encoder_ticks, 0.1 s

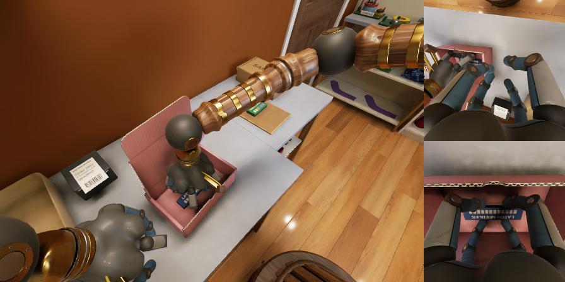R joints 17 66 -100 88 66 -80 27, 625 62 21, 0 0 -100, 67 74 0, 58, tips 0 -39 178, 39 0 178, 0 39 178, -40 -1 178. L joints 75 64 -95 122 78 -84 4, 547 253 166, 1 -35 -94, -73 63 -24, 35, tips 0 42 181, 13 0 179, 0 -13 179, -49 1 183. Torso joints 406. Base. Camera 379 229 623, 44 -46 -77, -73 -68 -1
2241,2797,911,3047,2795,1139,2356,58,0,-39,178,39,0,178,0,39,178,-40,-1,178,2899,2781,964,3431,2941,1097,2091,35,0,42,181,13,0,179,0,-13,179,-49,1,183,406,0,0,2048

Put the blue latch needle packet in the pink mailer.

2245,2804,918,3059,2800,1128,2361,58,0,-39,178,38,-1,178,0,38,178,-40,0,178,2899,2781,964,3432,2941,1097,2091,34,0,42,181,13,0,179,0,-12,179,-49,1,183,406,0,0,2048
